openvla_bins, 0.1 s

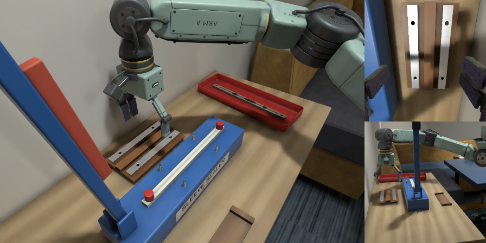R -84 5 574, 2 78 63, -79 -37 49, 105. Base. Camera 461, -2 -77 -63

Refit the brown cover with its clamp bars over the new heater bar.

126 136 135 128 128 128 250 128 128 128
